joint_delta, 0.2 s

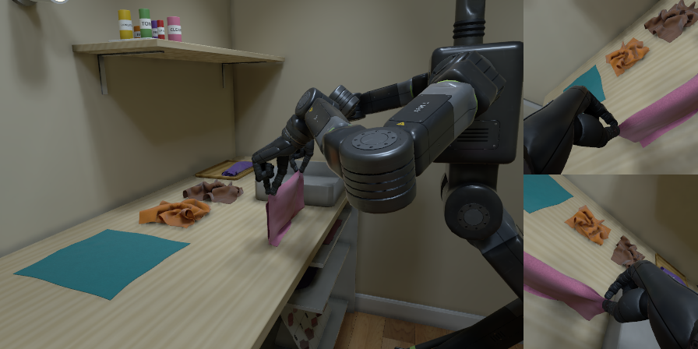R joints 76 22 -84 122 37 -101 93, 409 -6 942, 5 3 -100, 100 -1 5, 0, tips 15 42 124, 17 57 125, 7 45 63, -10 43 56, -22 42 51. L joints 48 63 -50 135 42 -82 62, 410 231 942, 5 -3 -100, -100 1 -5, 0, tips 15 -41 125, 16 -53 126, 6 -45 63, -10 -43 56, -22 -42 51. Torso joints 296. Base. Camera 100 1043 1191, 37 -90 -24, -93 -37 -2

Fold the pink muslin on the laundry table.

R489506494471486534484501t503527487i504476488m500500501r500500500l500500500 L495480490466487514486501t503471486i507532483m500500500r500500500l500500500 B500500500
